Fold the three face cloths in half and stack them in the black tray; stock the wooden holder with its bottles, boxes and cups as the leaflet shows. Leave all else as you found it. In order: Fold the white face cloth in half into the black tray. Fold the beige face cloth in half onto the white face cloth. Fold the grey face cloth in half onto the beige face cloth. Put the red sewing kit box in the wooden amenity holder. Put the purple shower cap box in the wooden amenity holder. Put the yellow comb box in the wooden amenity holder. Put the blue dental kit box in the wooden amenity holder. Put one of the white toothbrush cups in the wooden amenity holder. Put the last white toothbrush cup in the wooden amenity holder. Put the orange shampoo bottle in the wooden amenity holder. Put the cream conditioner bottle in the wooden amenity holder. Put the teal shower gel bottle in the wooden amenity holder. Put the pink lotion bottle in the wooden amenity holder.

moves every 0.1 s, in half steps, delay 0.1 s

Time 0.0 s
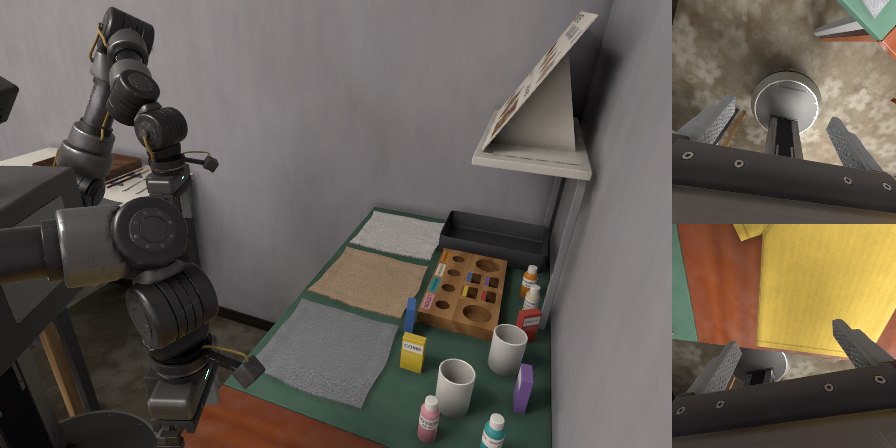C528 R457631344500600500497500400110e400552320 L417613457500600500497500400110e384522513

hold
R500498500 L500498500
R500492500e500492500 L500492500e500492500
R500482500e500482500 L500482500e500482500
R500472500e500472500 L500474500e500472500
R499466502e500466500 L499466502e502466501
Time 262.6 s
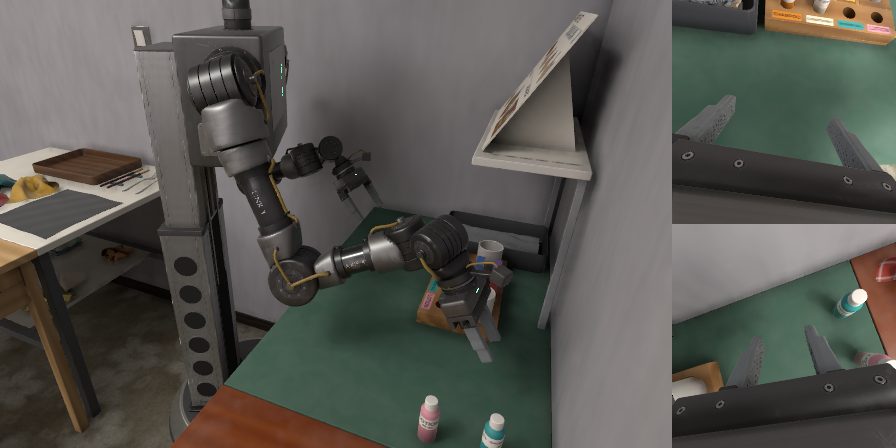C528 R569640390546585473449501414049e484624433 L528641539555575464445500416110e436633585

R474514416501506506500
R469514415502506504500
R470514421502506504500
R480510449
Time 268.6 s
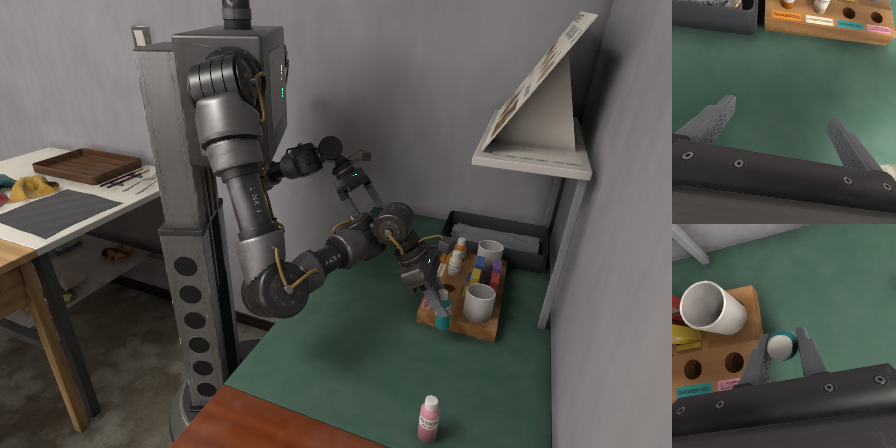C528 R560648438553582478464499407030e476618409 L528641539555575464445500416110e436633584

R516496568502496501500
R522496562503496502500
R522498562502496504500
R522500562502498504500
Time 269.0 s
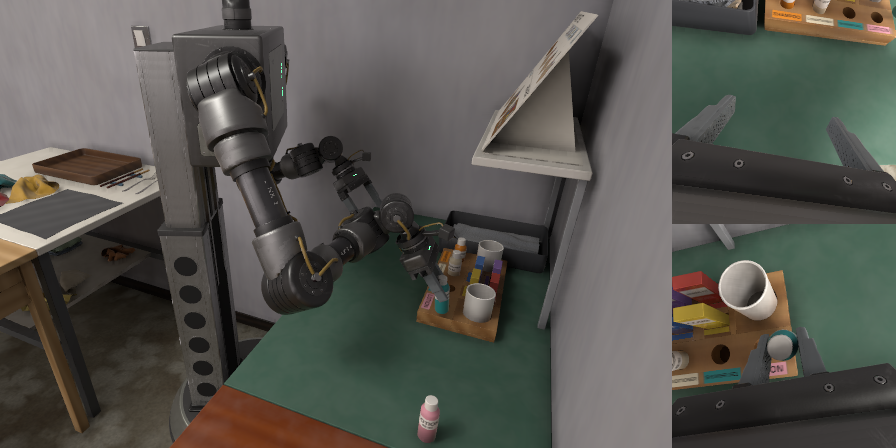C528 R564648450552583480466499406030e486615412 L528641539555575464445500416110e436633584

R523500558500498503500
R521500557502496504500
R521500554
R519502553502498504500
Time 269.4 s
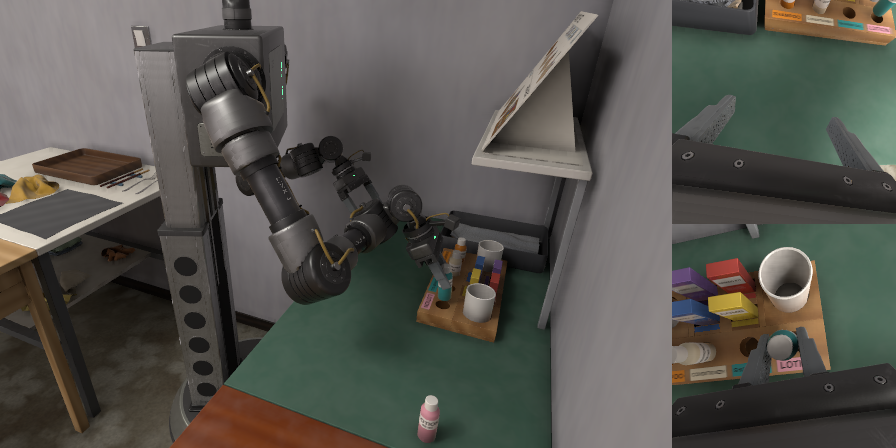C528 R569648463550585482467499405030e494615420 L528641539555575464445500416110e436633584

R521502547502498504500
R521506544504498508500
R520510538503500510500
R519512533503500510500
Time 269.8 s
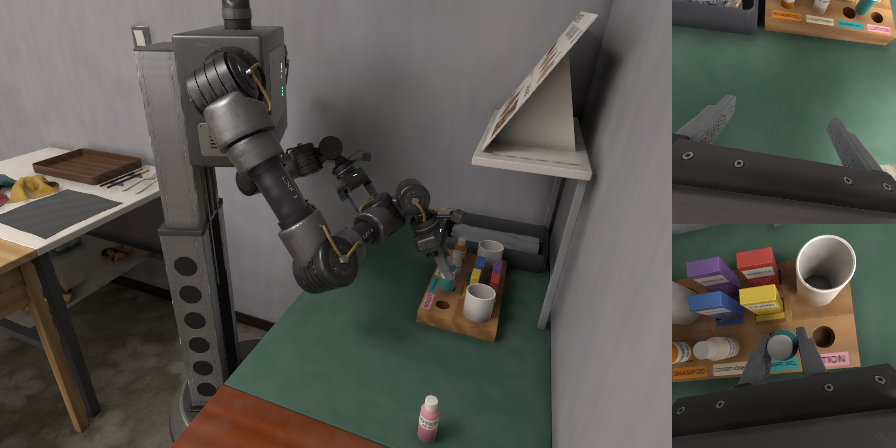C528 R573650471545588484468499405030e497617431 L528641539555575464445500416110e436633584

R513506519
hold
hold
hold
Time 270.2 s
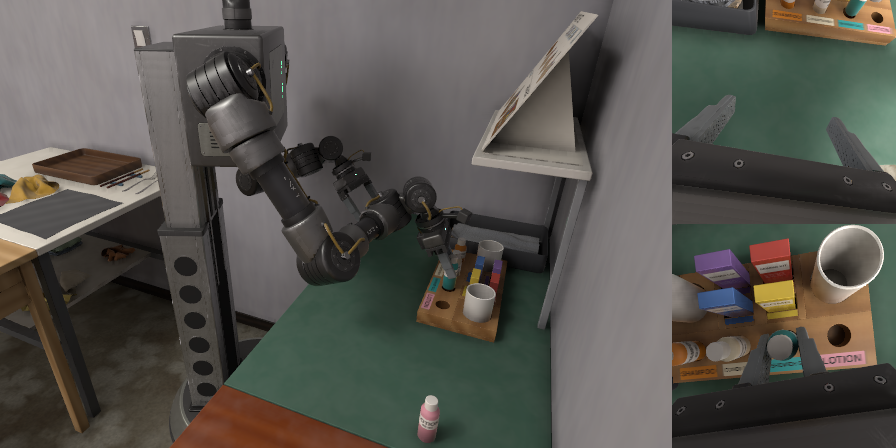C528 R574650473544588485468499405030e498618436 L528641539555575464445500416110e436633584

R500500500
hold
R500502500
R500502500
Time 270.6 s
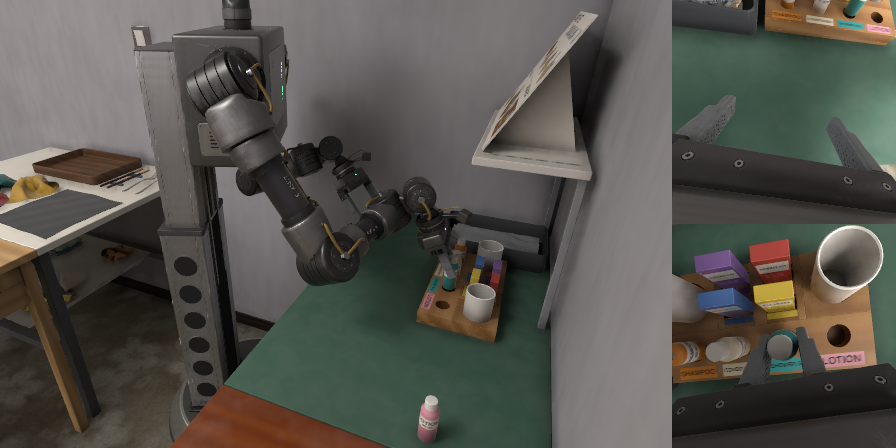C528 R574651473544588485468499405030e497618436 L528641539555575464445500416110e436633584

R500504500
R500504500
R500504500
R500504500
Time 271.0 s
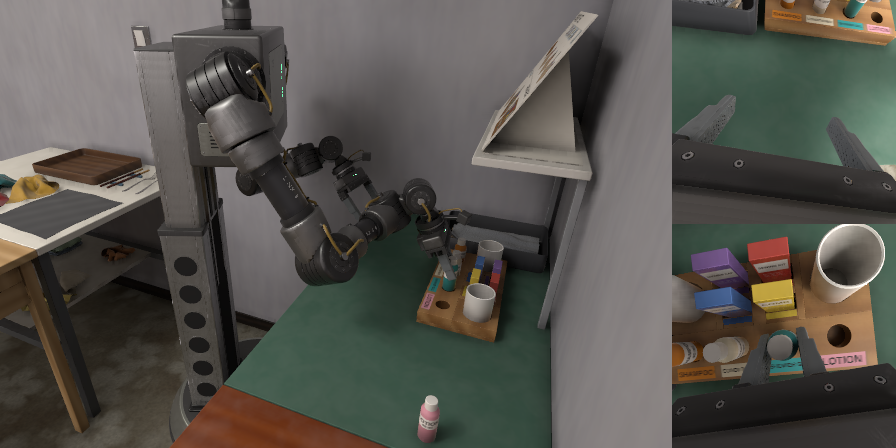C528 R574652473544588485468499405030e497619436 L528641539555575464445500416110e436633584

R500506500
R500506500
R500508500
R500508500
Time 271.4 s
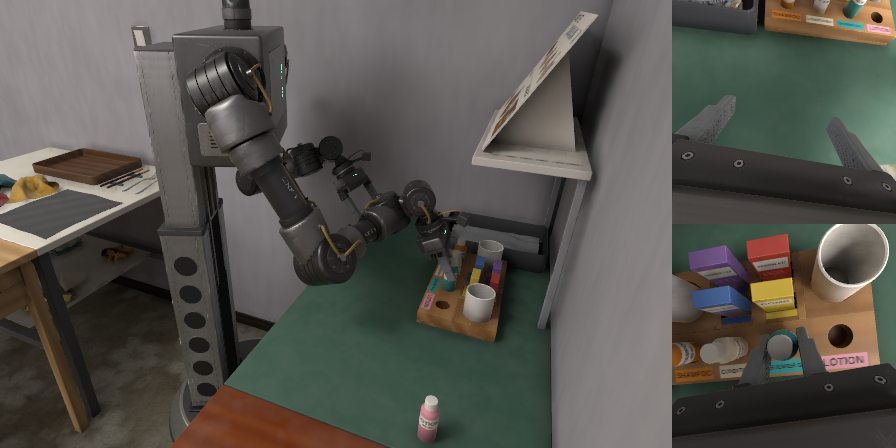C528 R574653473544588485468499405030e496620438 L528641539555575464445500416110e436633584

R500508500
R500508500
R500510500
R500510500
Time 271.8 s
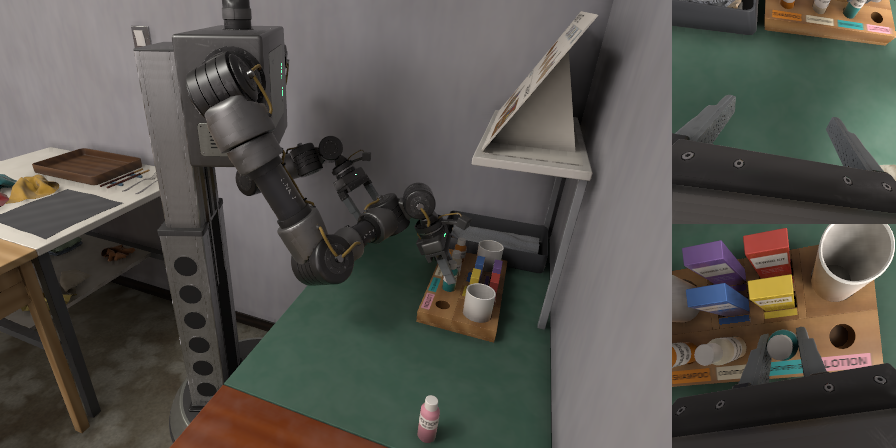C528 R574655473544588485468499405030e494621439 L528641539555575464445500416110e436633584

R500510500
R500510500
R498512499
R498508499
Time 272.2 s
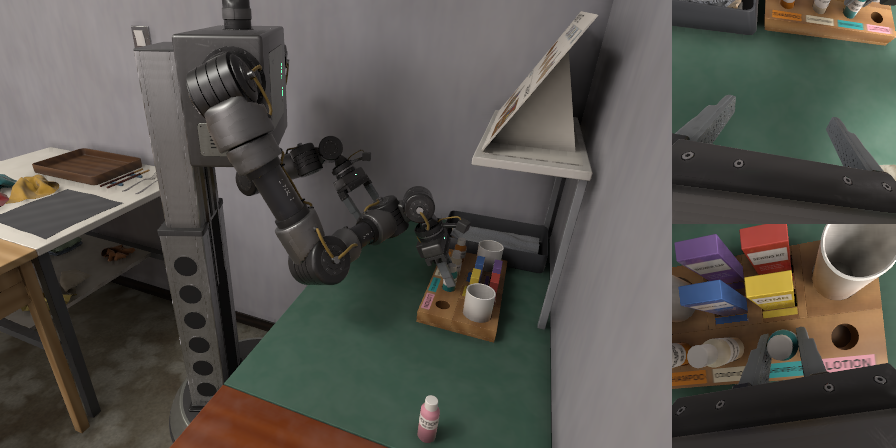C528 R574657473544588485468499405030e492622441 L528641539555575464445500416110e436633584

R500504500
R500500500
hold
hold
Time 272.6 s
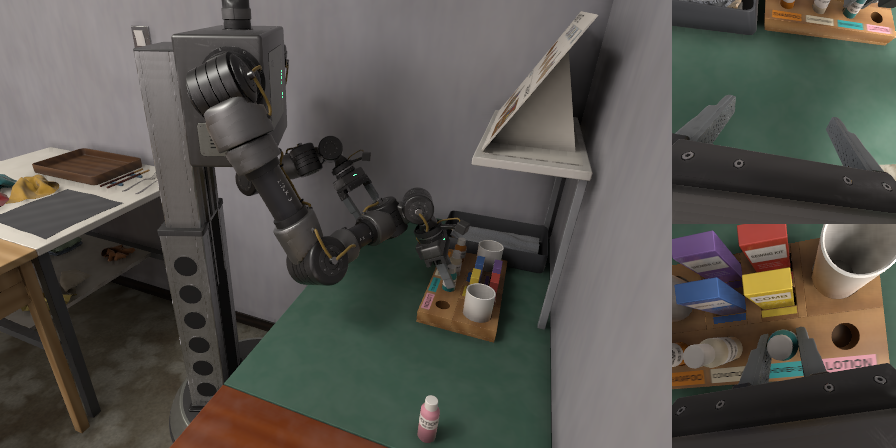C528 R574657473544588485468499405030e492622441 L528641539555575464445500416110e436633584

hold
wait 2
R500500500500500500516
hold
hold
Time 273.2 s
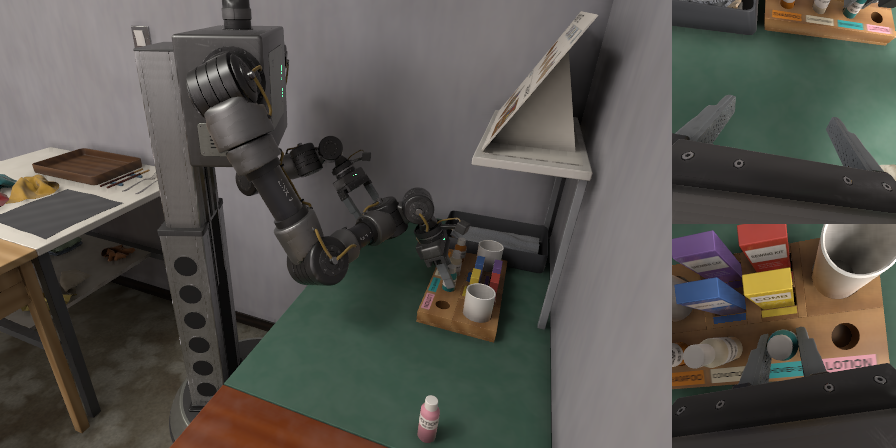C528 R574658473544588485468499405038e492622441 L528641539555575464445500416110e436633584

hold
R500496500
R499486502500498500500
R496474502500494497500
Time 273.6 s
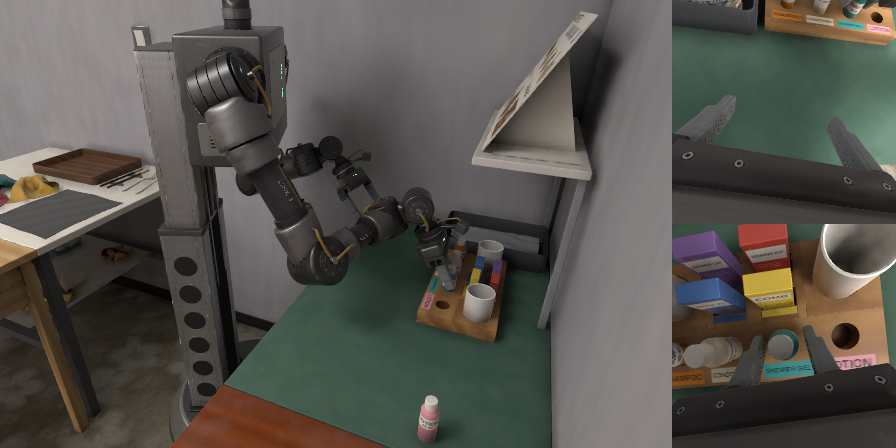C528 R574656473544588485469499405046e493622440 L528641539555575464445500416110e436633584

R493464503500490497500
R491456506500486497500
R491446506500484497500
R493448507500486497500
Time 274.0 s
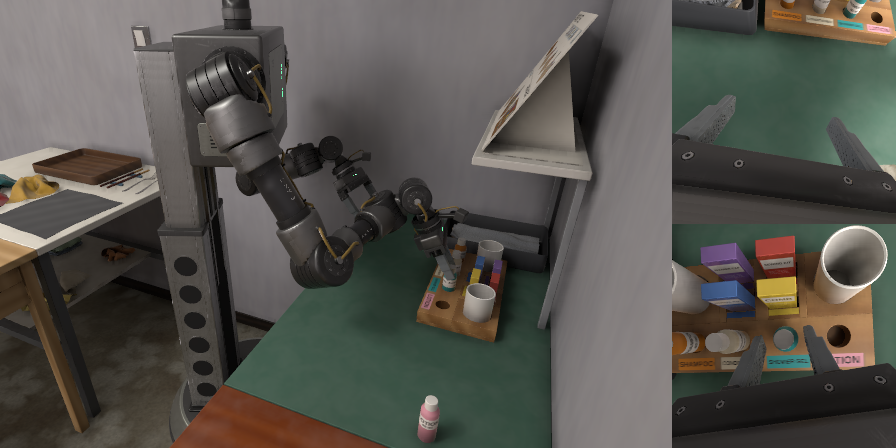C528 R572646474548587489479500402046e495619434 L528641539555575464445500416110e436633584

R495468504501492498500
hold
hold
R503500475497498493500
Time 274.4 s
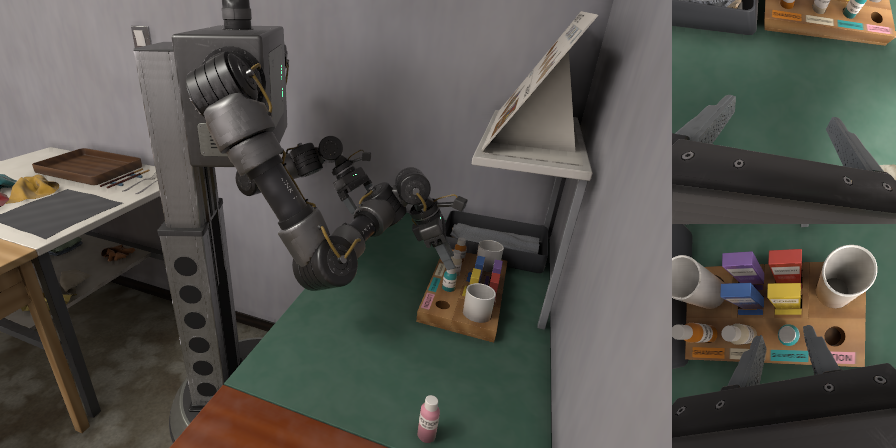C528 R572643475549587491481500402046e496618432 L528641539555575464445500416110e436633584

R503498446498498486500
R502496431498498482500
R501496432497496480500
R499494436497496480500
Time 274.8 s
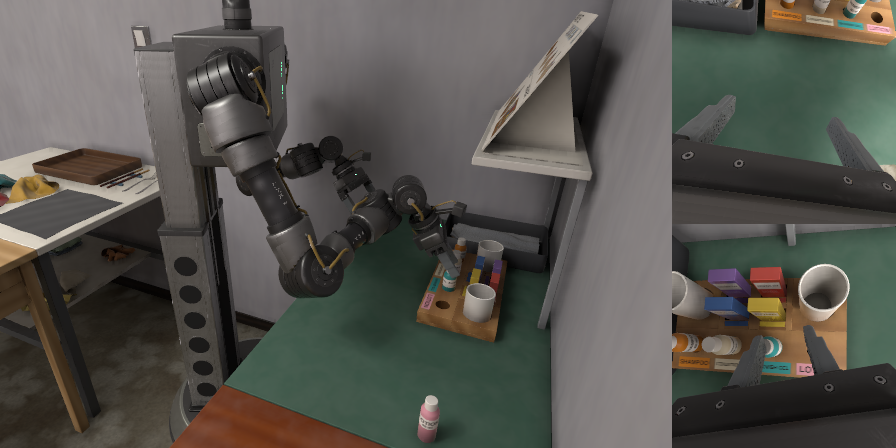C528 R572643462558581491483500401046e486622427 L528641539555575464445500416110e436633584

R496494436497496480500
R492496435497498480500e396550586
R484498432495500482503e396544613
R476500430497504490500e427524576
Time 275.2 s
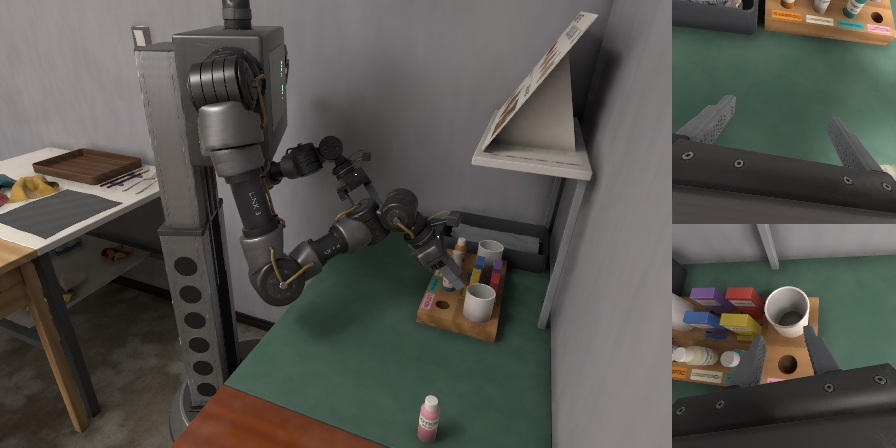C528 R571642449568573491486501401048e466632443 L528641539555575464445500416110e436633584

R472504429500510500500e459510520
R470504428501514506500e480502491
R469504429503516507500e486500492
R468502431503516507500e488500499
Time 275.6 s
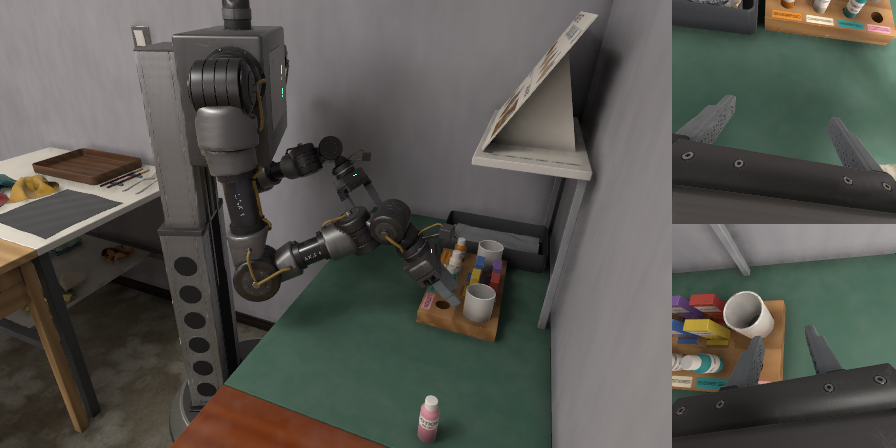C528 R564642435566574486478501403049e459633446 L528641539555575464445500416110e436633584

R468502431503516507500e492502501
R467502428503514507500e497502505
R467502425503514507500e499502504
R467502425503514507500e503500502
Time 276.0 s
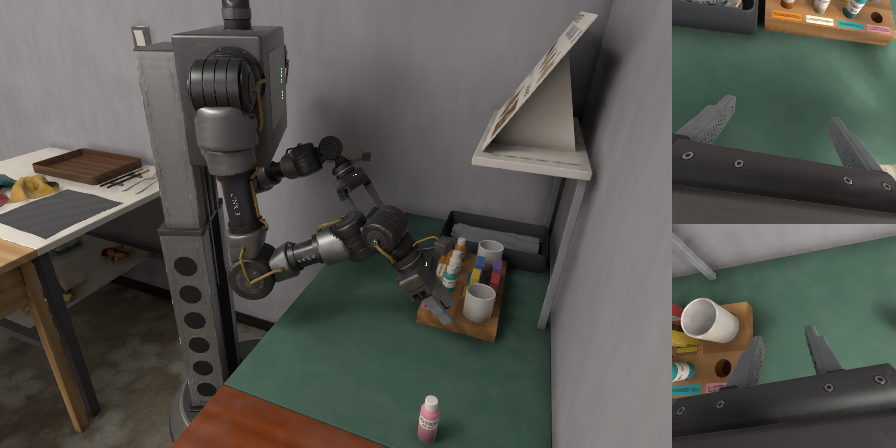C528 R557642418560578480467502406049e459633449 L528641539555575464445500416110e436633585

R465502424501514508500e508498496
R464502423501516508500e509498494
R465504421503516507500e511498488
R465504421503514507500e514498483
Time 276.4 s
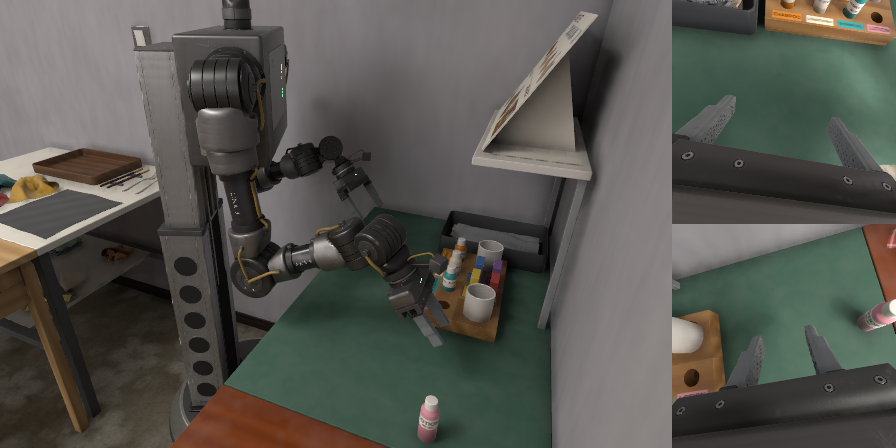C528 R550643405554581476458502409049e461633450 L528641539555575464445500416110e436633584

R463502420501514508500e513496478
R461502419501514508500e511496474
R460502418501516508500e512494469
R460502418503516507500e514494466
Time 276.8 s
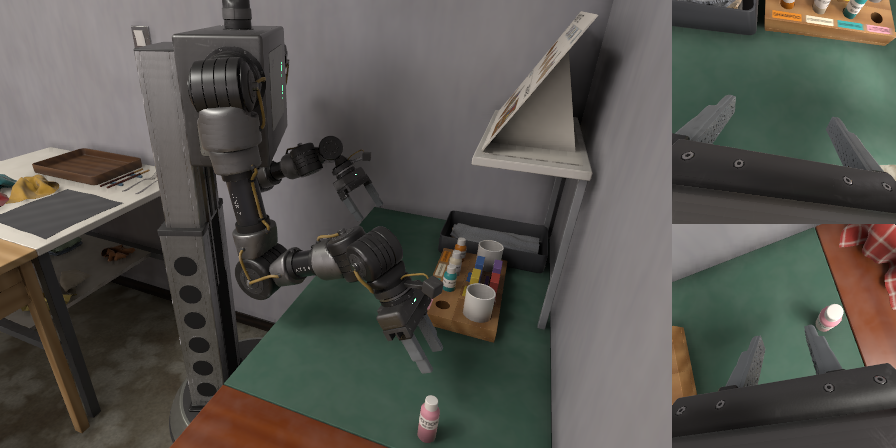C528 R542643388547584473449501414049e465632446 L528641539555575464445500416110e436633584

R460502421503514507500
R475502448
R491500479500504503500
R498500499
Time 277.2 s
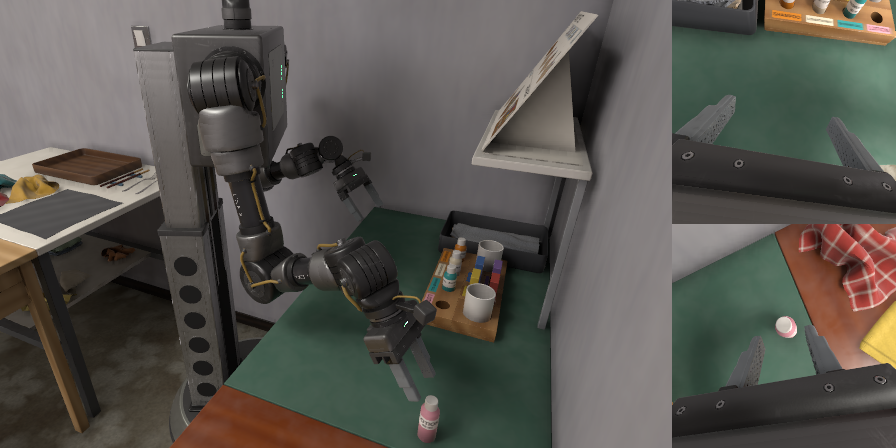C528 R537644377543586471444501417049e467631442 L528641539555575464445500416110e436633584

hold
hold
hold
R504512498
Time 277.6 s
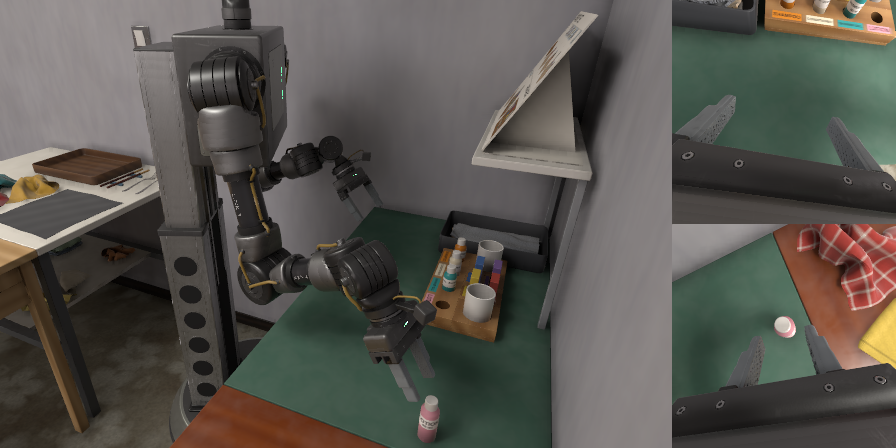C528 R537644377543586471444500417049e466631441 L528641539555575464445500416110e436633584

R508524496
R511532495500500503500
R509530494500500503497
R510530492
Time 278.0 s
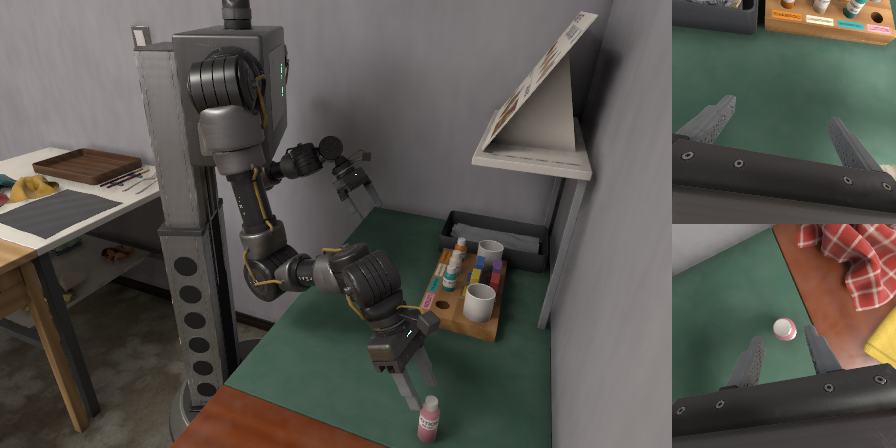C528 R539650376541586472444500417046e470631444 L528641539555575464445500416110e436633584

R509530494502502501500
R509530494
R509530494
R509530494502500501500
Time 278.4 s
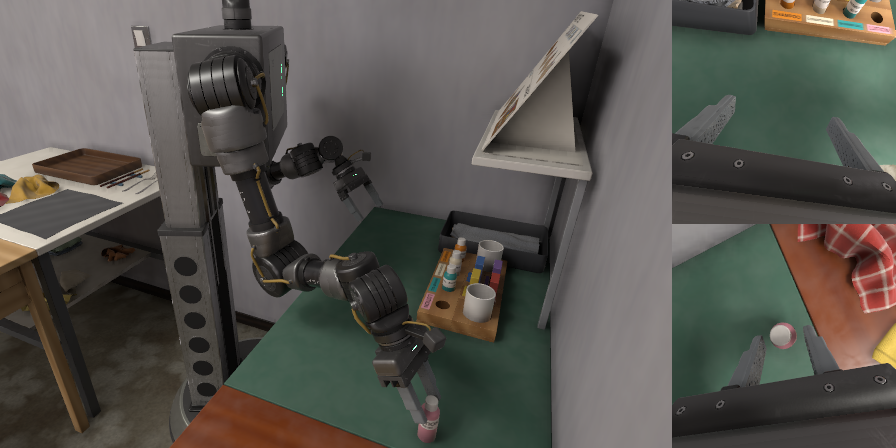C528 R541656375541587472443500418046e474630448 L528641539555575464445500416110e436633584

R509528494
R505518496500500503497
R503506500499500502497
hold
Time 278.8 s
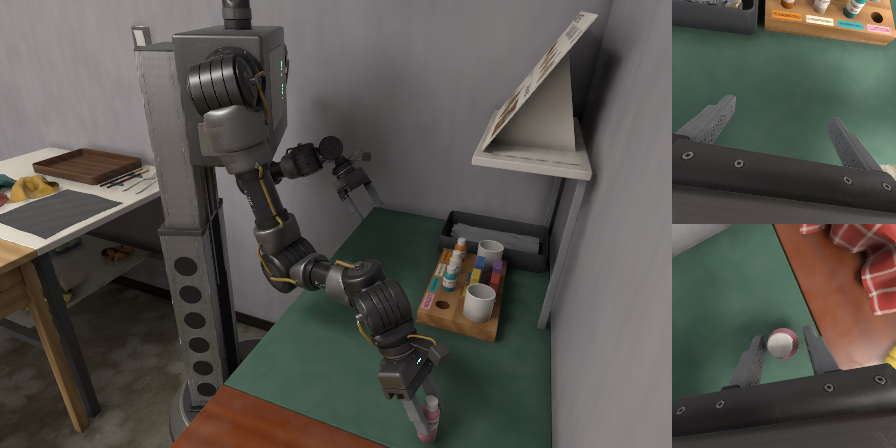C528 R542659374540588472443500418043e476630449 L528641539555575464445500416110e436633584

R499500502501500498495
hold
R500500500500500500495
hold
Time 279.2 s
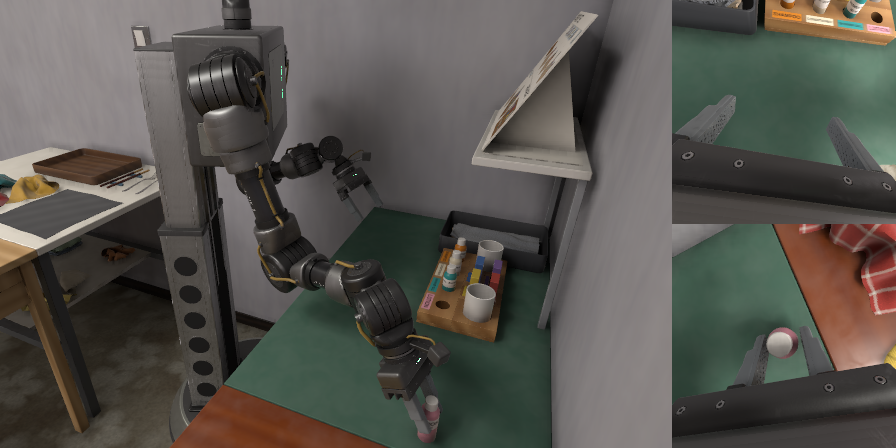C528 R542660374540587472443500418033e477629450 L528641539555575464445500416110e436633584

R498498499500500500495
R500498500
R502500501500500500495
hold
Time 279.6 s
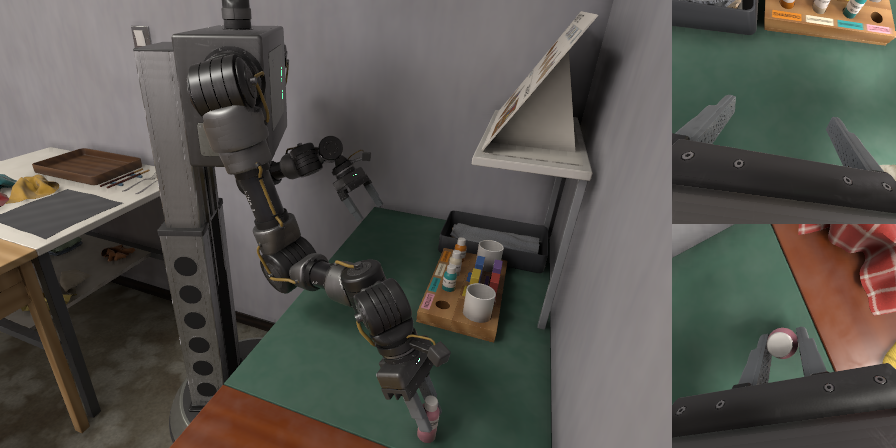C528 R542659374540587472443500418030e477629449 L528641539555575464445500416110e436633584

hold
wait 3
R499482504
R499466509498498499500
R498462513500498497500
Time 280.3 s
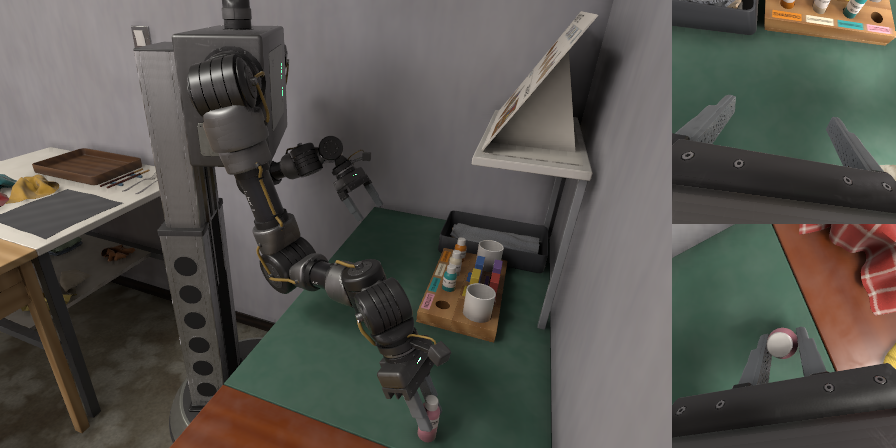C528 R542656375540587472443500418030e475630447 L528641539555575464445500416110e436633584

R499468519500496497500
R504476529500492497500
R507484539498488499500
R510488551500484500500
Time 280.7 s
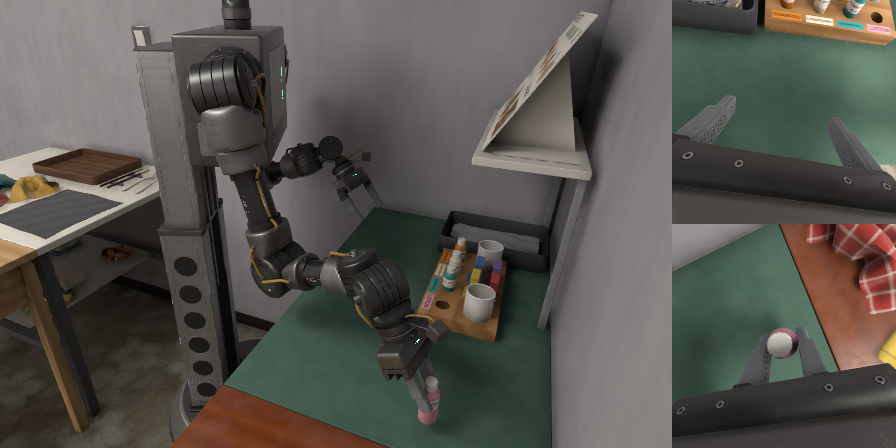C528 R542651380543586473447500415030e471631448 L528641539555575464445500416110e436633584

R515490562500484500500
R519490574501484498500
R520492583501484498500
R524492588500482500500
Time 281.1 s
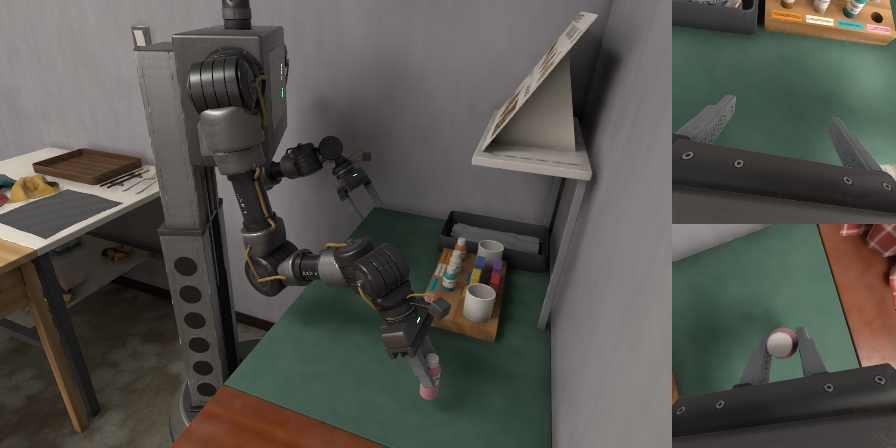C528 R546649395546586479458500409030e466632451 L528641539555575464445500416110e436633584

R526494589498482499500
R526494589500484497500
R526494589501484498500
R525496583501482498500
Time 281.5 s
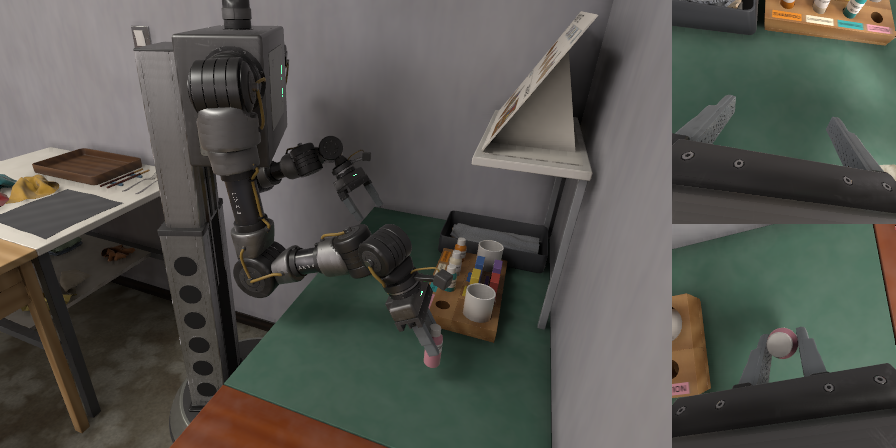C528 R551648413548586483468500405030e460633448 L528641539555575464445500416110e436633584

R525498576501484498500
R524498570500488500500
R520500565499492502500
R518502561502494501500
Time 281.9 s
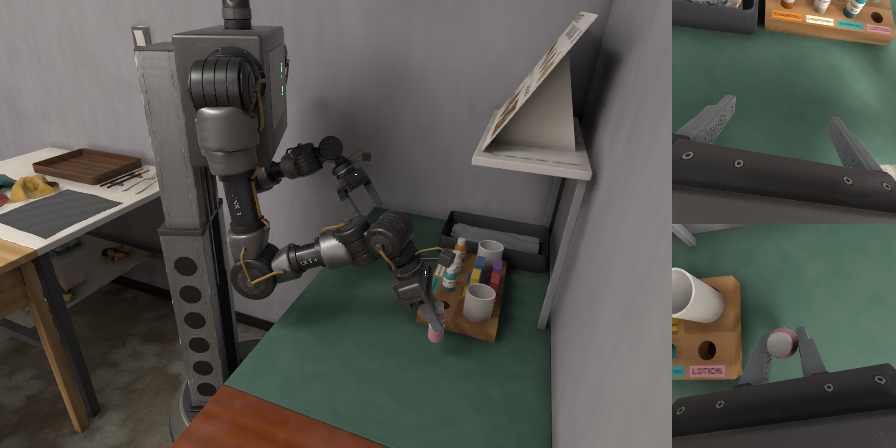C528 R556648428550586487477499403030e460632444 L528641539555575464445500416110e436633584

R519500560502494501500
R521498561502494501500
R520500558
R518502554502496501500
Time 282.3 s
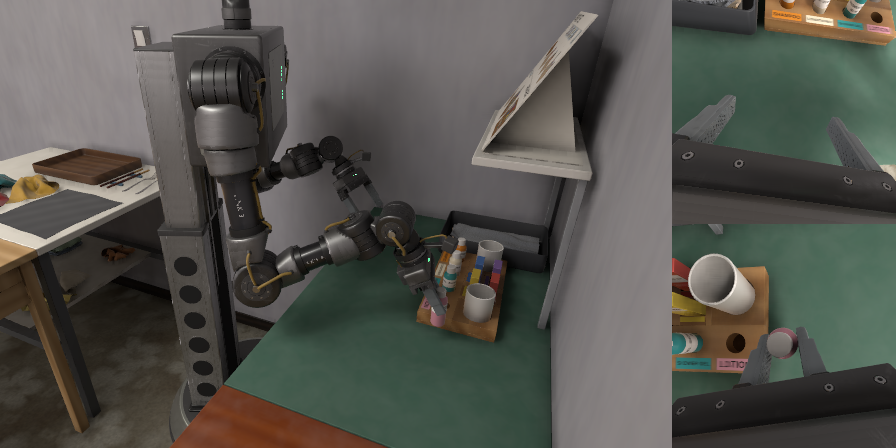C528 R560648441549586490480500402030e463631438 L528641539555575464445500416110e436633584

R518502551502494501500
R519502550502494501500
R520504548
R521508544500498503500
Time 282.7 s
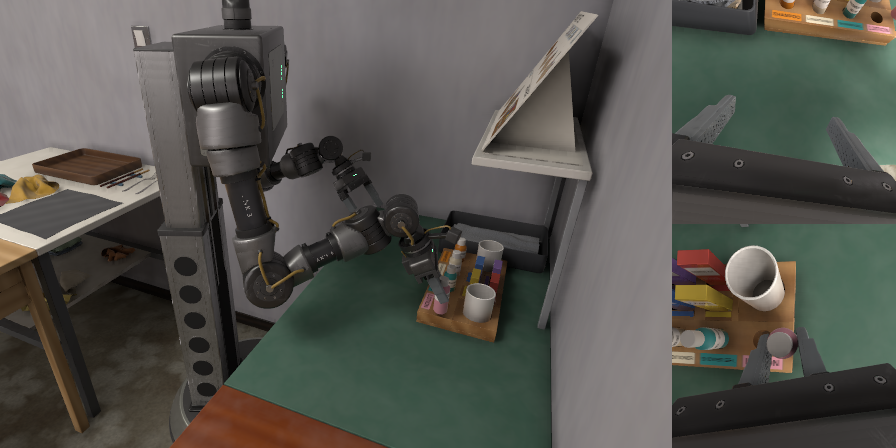C528 R564649451549587492483500401030e469630436 L528641539555575464445500416110e436633584

R518510540
R512506528502498501500
hold
hold
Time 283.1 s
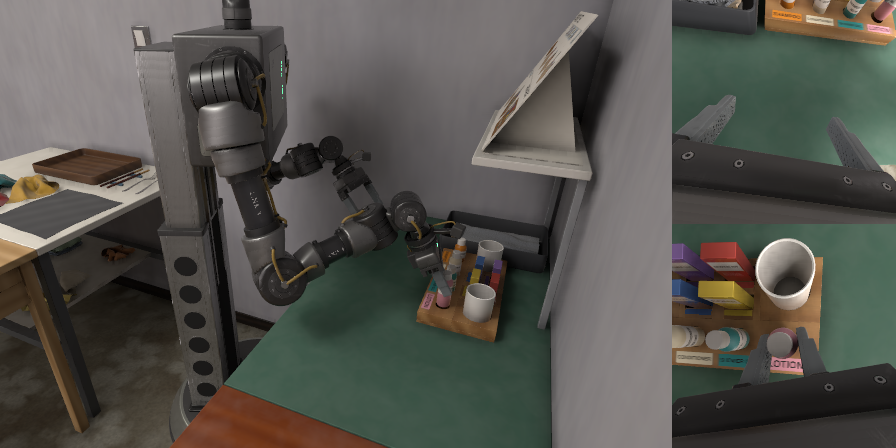C528 R567651456548587492484500401030e472629438 L528641539555575464445500416110e436633584

R498500499
hold
hold
R500502500
hold
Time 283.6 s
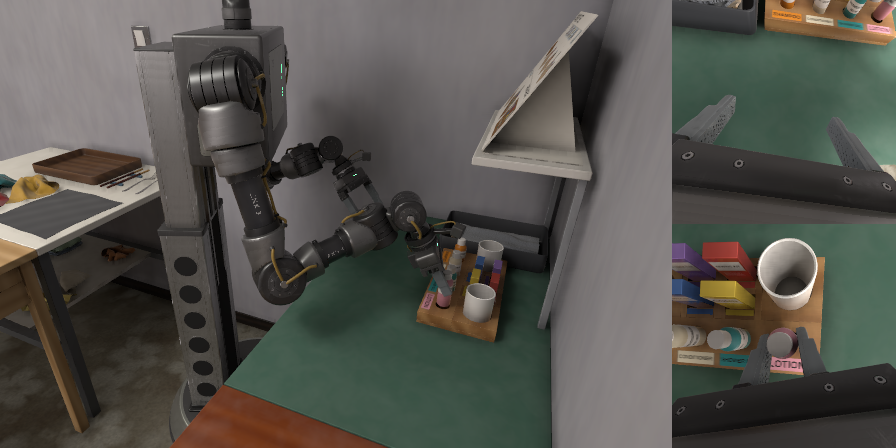C528 R567651456548587493484500401030e472629438 L528641539555575464445500416110e436633584

R500504500
R500504500
R500506500
R500506500
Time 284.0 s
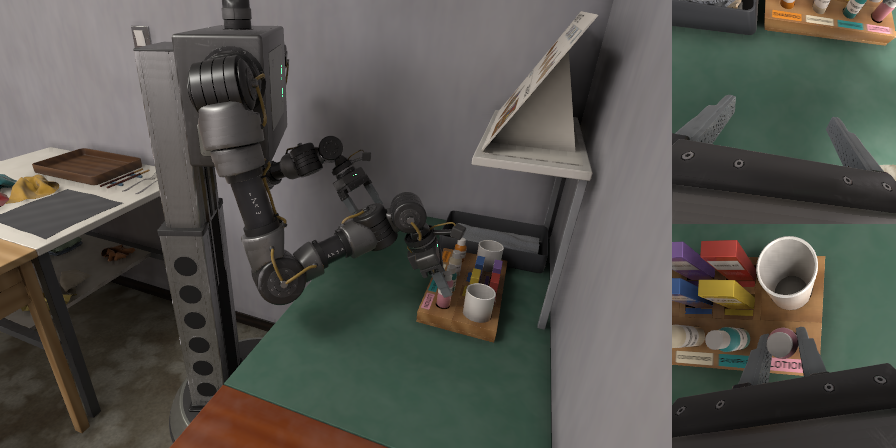C528 R567652456548587493484500401030e472630438 L528641539555575464445500416110e436633584

R498506499
R498506499
R500508500
R500508500
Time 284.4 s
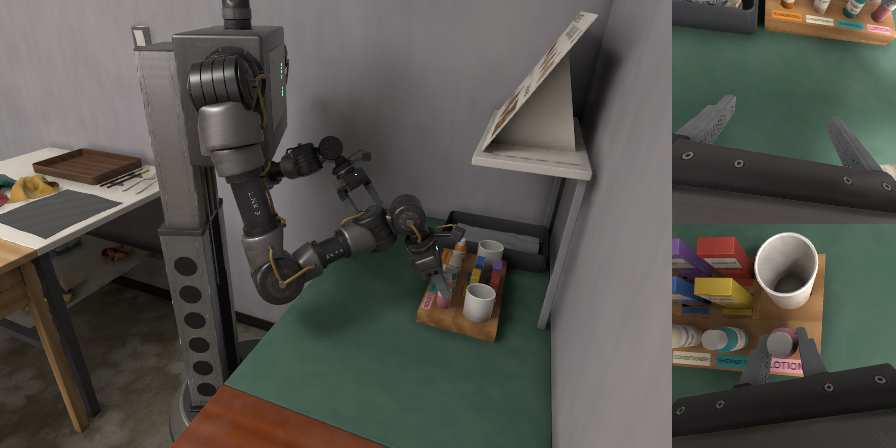C528 R566653456548587493484500401030e471630439 L528641539555575464445500416110e436633584

R500508500
R499508502
R499508502
R500510500
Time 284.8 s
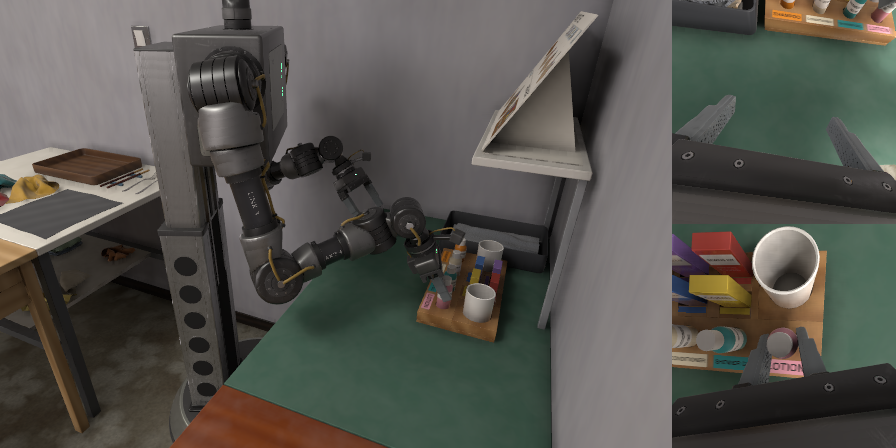C528 R566655456548587493484500401030e470630440 L528641539555575464445500416110e436633584

R500510500
R500510500
R500510500
R500510500
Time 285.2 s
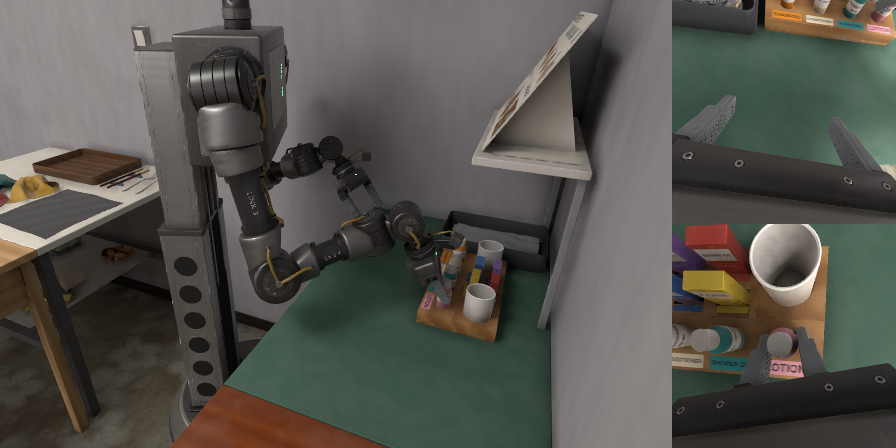C528 R567657456548587493484500401030e469631441 L528641539555575464445500416110e436633584

hold
R500500500
hold
hold
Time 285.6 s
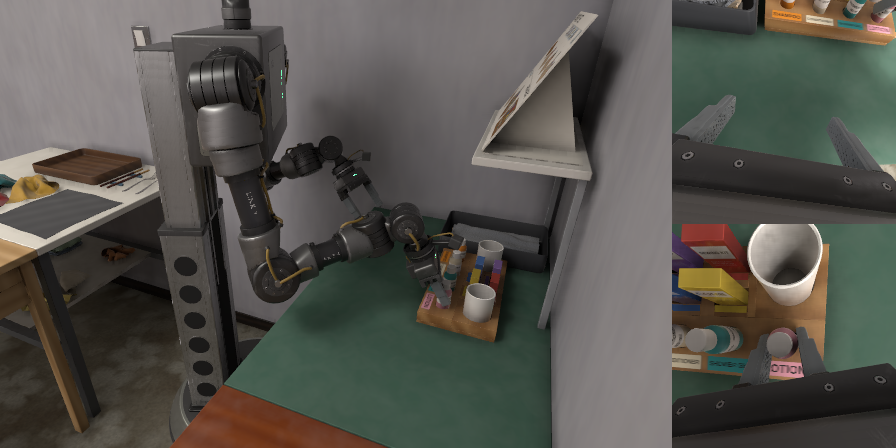C528 R567658456548587493484500401030e469631441 L528641539555575464445500416110e436633584

hold
hold
hold
R500500500500500500516
hold
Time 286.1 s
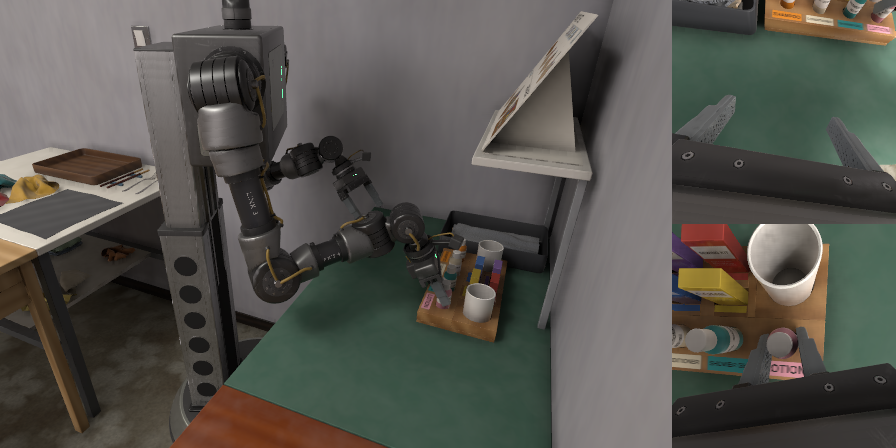C528 R567658456548587493484500401037e469631441 L528641539555575464445500416110e436633584

hold
hold
R498496499
R493478503497500493500
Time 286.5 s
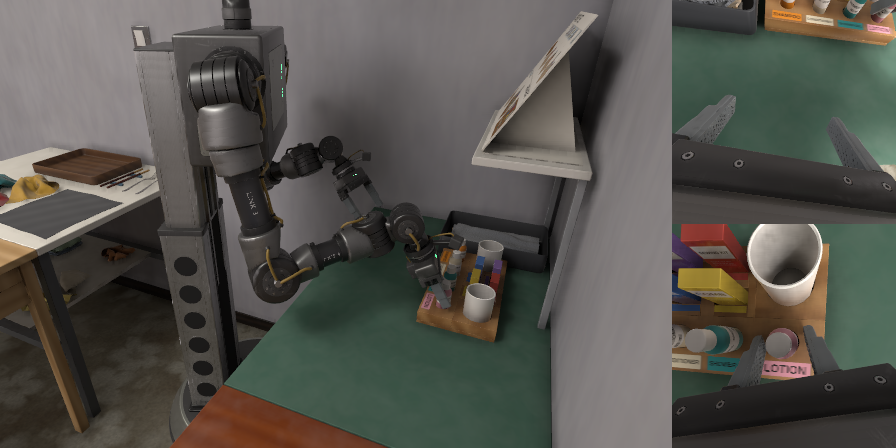C528 R566657456548587493484500401046e469631441 L528641539555575464445500416110e436633584

R488458504498500486503
R483450503497498483500
R482452505497498483500
R482456505497498483500
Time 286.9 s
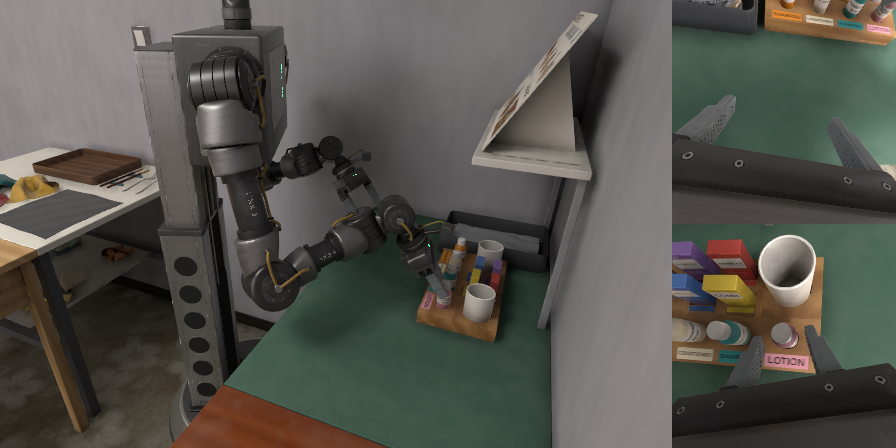C528 R563648457557581491485500401049e469627426 L528641539555575464445500416110e436633584

R482462502497500483511
R478468497499498487500
R474472492500496490510
R470474491500494493500
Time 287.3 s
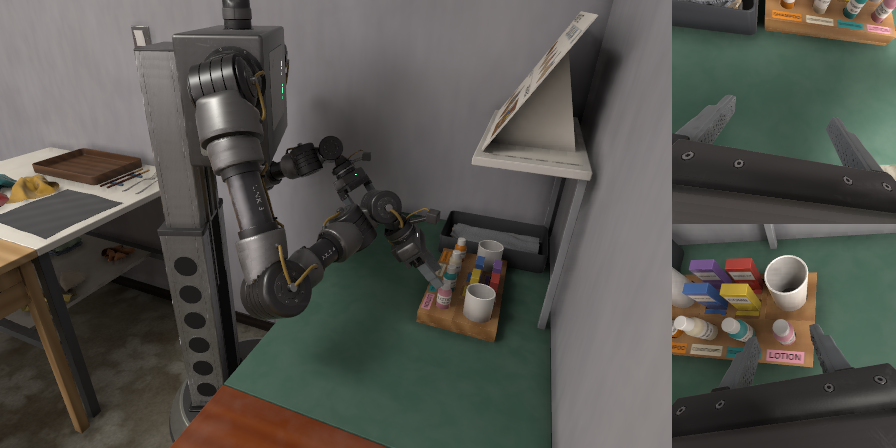C528 R559642456565575491486500401070e474616406 L528641539555575464445500416110e436633584

R467472481500496493510e500452434
R464476475500496493500e493450434
R463478466500496493510e488440426
R460480460499496494500e482432424
